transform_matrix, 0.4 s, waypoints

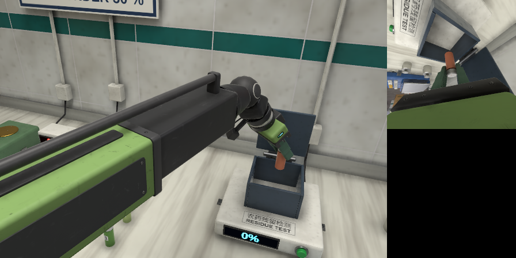R 378 -810 217, 0 -63 -77, 100 0 0, 27. Camera -127 -260 651, 78 -41 -47, -45 -89 3
matrix: 0.003 1.000 0.001 0.378 0.775 -0.001 -0.633 -0.810 -0.633 0.003 -0.775 0.217; gripper: 0.027

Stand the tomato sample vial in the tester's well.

matrix: 0.003 1.000 0.001 0.377 0.786 -0.002 -0.619 -0.810 -0.619 0.003 -0.786 0.165; gripper: 0.017
